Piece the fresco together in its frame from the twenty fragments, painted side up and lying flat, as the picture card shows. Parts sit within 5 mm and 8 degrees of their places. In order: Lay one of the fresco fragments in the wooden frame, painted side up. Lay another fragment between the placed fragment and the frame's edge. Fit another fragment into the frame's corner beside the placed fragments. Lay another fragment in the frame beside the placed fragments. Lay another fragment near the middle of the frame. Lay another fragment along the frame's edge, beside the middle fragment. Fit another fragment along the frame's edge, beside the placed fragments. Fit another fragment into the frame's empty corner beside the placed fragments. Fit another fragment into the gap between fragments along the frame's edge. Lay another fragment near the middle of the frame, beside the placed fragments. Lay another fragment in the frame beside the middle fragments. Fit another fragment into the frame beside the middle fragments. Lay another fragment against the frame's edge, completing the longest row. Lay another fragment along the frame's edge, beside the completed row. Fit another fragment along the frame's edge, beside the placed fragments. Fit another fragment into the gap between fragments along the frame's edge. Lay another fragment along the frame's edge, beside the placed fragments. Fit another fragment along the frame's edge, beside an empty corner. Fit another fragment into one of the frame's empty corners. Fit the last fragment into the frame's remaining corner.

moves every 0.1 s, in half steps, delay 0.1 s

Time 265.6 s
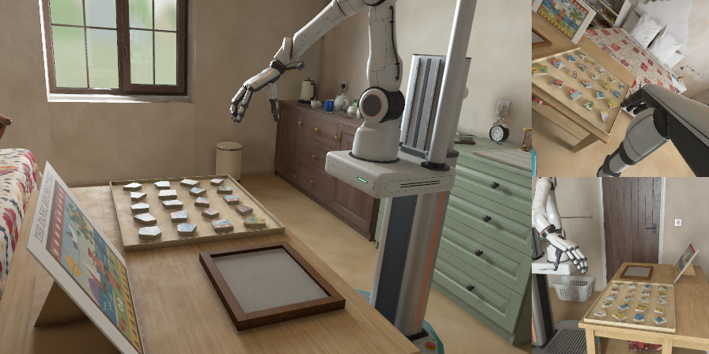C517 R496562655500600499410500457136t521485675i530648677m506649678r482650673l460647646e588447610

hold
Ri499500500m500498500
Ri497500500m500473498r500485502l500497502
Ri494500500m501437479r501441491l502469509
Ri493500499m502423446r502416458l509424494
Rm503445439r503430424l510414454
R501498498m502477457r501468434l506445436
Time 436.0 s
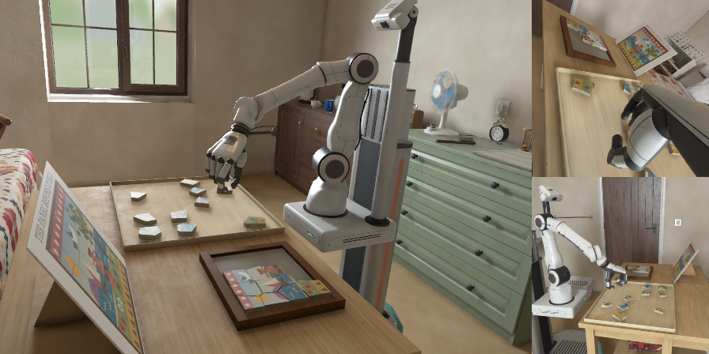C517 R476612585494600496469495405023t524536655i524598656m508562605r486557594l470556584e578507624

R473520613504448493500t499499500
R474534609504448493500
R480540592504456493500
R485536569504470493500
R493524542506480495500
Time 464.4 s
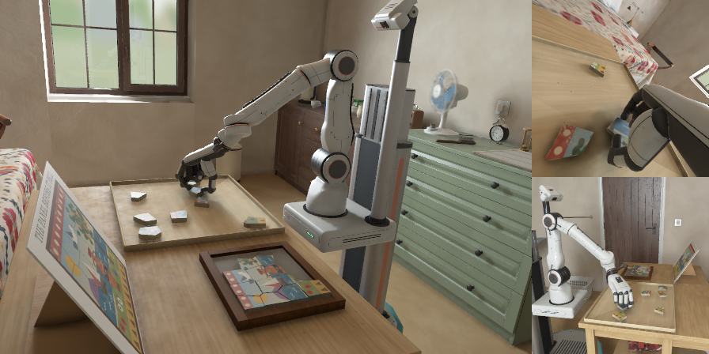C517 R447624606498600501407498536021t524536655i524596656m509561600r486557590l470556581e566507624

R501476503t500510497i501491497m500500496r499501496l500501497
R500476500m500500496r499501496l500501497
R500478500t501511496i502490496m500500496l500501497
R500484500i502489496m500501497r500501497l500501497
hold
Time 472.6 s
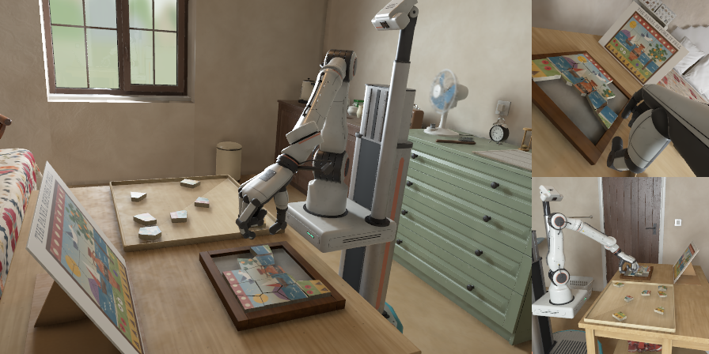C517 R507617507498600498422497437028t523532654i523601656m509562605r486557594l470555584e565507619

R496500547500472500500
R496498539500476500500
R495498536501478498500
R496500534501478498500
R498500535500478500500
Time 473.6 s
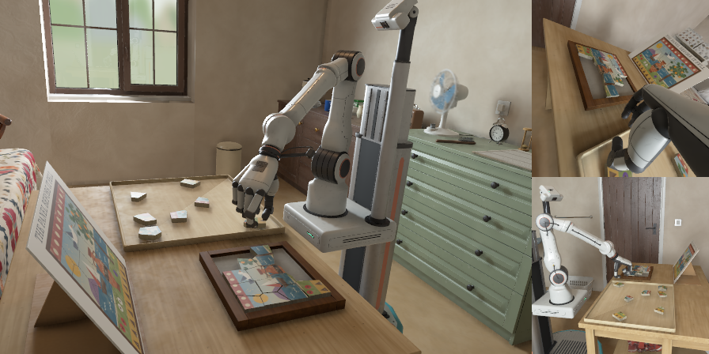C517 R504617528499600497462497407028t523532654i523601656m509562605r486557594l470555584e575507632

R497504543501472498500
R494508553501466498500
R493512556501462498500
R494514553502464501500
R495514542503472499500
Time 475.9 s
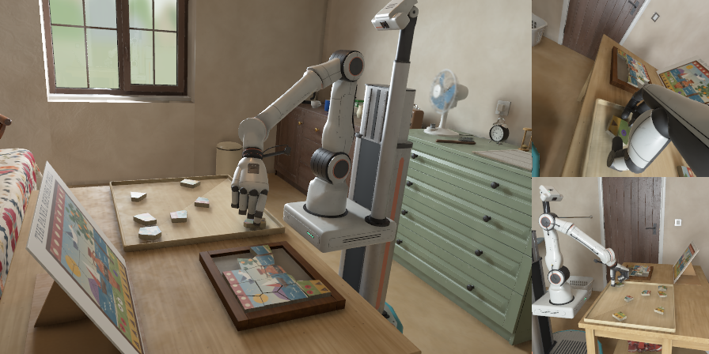C517 R502624546500600497504497400028t523532654i523601656m509562605r486557594l470555584e571507627

hold
Rt501505500i500497500
Rt501507500i500495500
R499500502t501507500
Rt500499500i500500501
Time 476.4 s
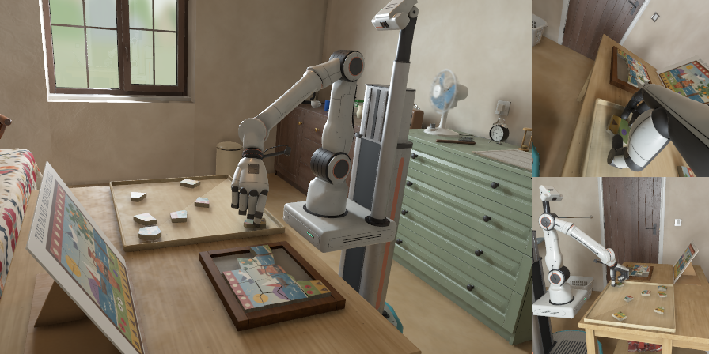C517 R502624546500600497504497400023t524536655i523599657m509562605r486557594l470555584e571507627

Rt500503499i501496499m500500499r500500498l500500499
Rt500507498i501492497m500500496r500500496l500500496
Rt501511497i502489496m500500495r500500496l501500496
R500498500m500500495r500500496l501501496
R500494500m500500495r500500496l501501496
R499486502m500500496r500501496
R499478502m500500496r500501496l500501497
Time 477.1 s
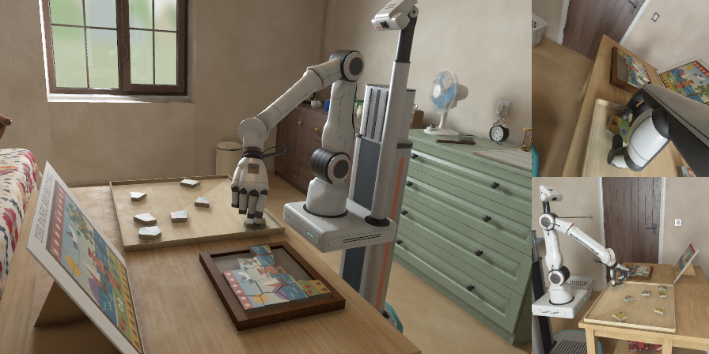C517 R502624546500600497504497400023t524536655i524599657m509562598r486557588l470556579e572507627

R499474502m500500496r500501496l500501497
R500474500
R500478500m500500496r500501496l500501497
R502486501
R501492503m500501497r500502498l500501498
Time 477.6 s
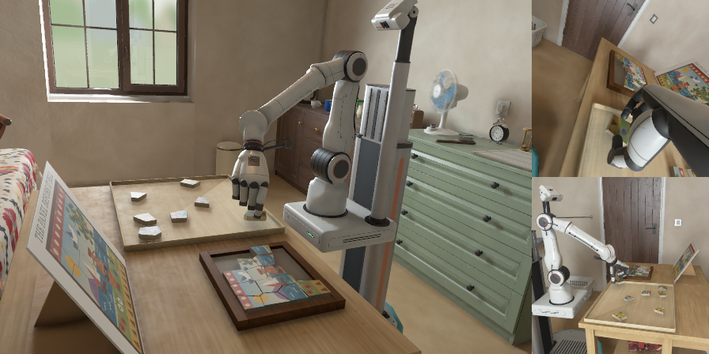C517 R502618546500600496503496400023t524536655i524599657m509562592r486558582l469558574e575507629

R499496502
Rm500502498r499502499l500501499
hold
R501498498
R503494490
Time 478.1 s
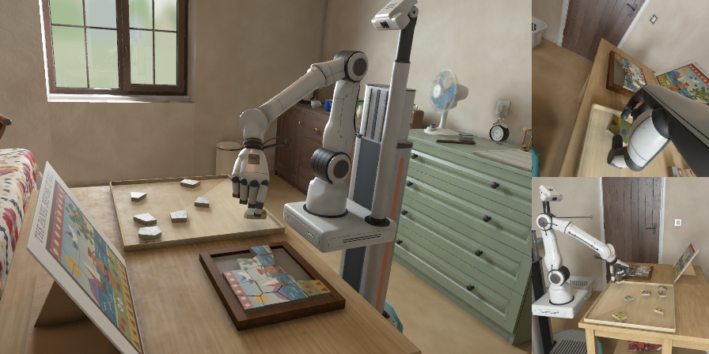C517 R502617546500600497504497400024t524536655i524598657m509564589r486560580l469559572e575507629

R509488478500496500500
R520484443500490500500
R530482411500486500500
R535488387500482500500
R541492375498480499500
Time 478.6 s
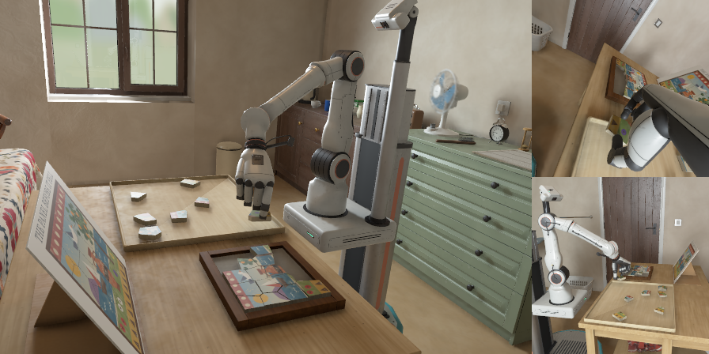C517 R506614534500600498510498401024t524536655i524598657m509564589r486560580l469559572e571507627

R542496373496480499500
R542498373496480501500
R540504378494482500500
R537508388494482498500
R530508411494486498500
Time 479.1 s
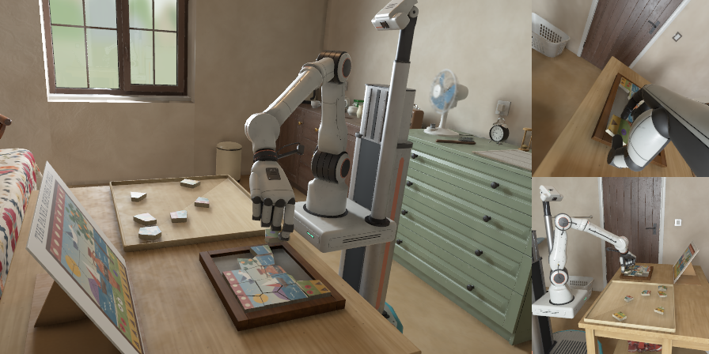C517 R519615497501600499530499405024t524536655i524598657m509564589r486560580l469559572e555510605

R522506436494490500500
R513502464
R505500485496498499500
hold
hold
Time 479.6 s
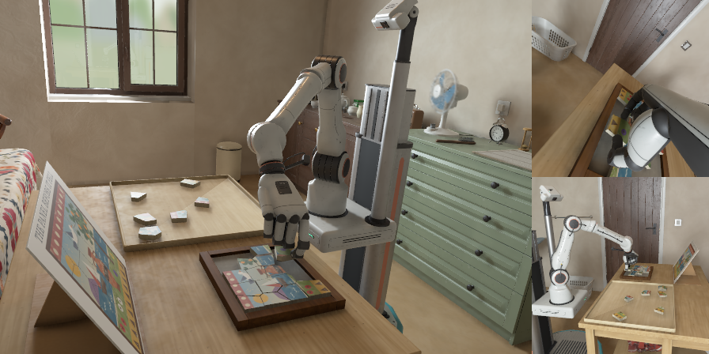C517 R523617484501600498537498407024t524536655i524598657m509564589r486560580l469559572e552512598

R501498503
hold
hold
R499498502
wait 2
R499500502
R501502504
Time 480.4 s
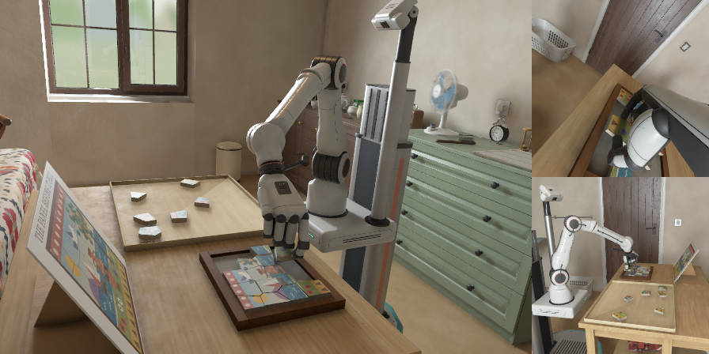C517 R523617484502600497537497407024t524536655i524598657m509564589r486560580l469559572e552512598

R501506504499500502500
R499506502
R500508500
R499508502
R499506502
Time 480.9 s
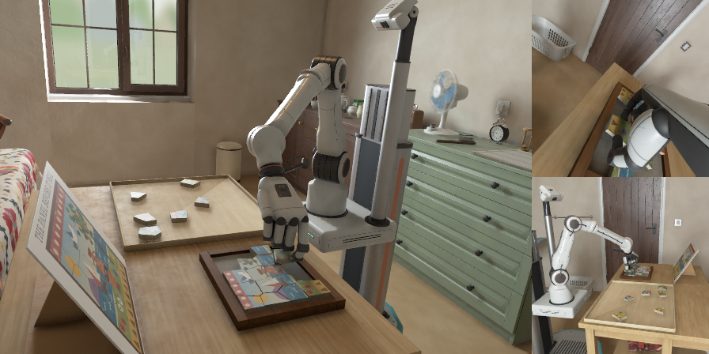C517 R523619484501600497537497407024t524536655i524598657m509564589r486560580l469559572e552512598

R496504501
R497508501
R499510502
R501508503
R501506503
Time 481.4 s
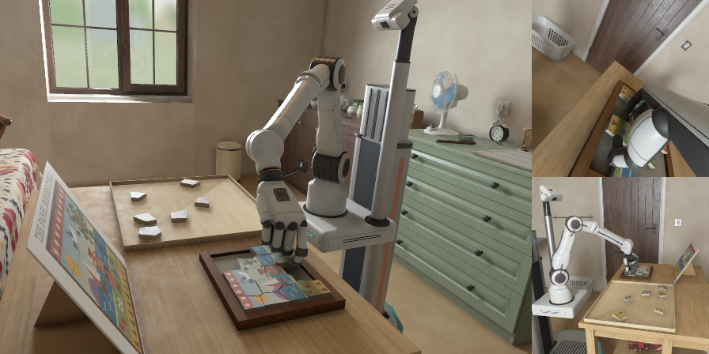C517 R523622484501600497537497407024t524536655i524598657m509564589r486560580l469559572e551513596

hold
R501500503t501512496r500501499
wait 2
Rt501506498i501495498
Rt500499500i500499500r500499500
Ri500501500
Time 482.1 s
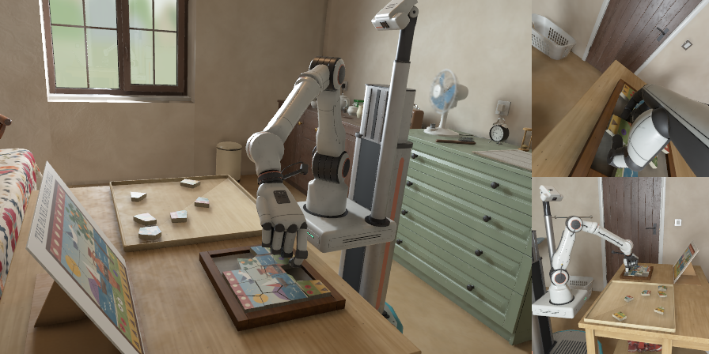C517 R523623484501600497537497407024t524536655i524599657m509564589r486561579l469559572e551513596

Rt500498500i500502500
Rt500497500i500503500
Rm500499503r500499502l500499502
Ri499501500m500498509r500498506l501498505
Rm500498512l502496506
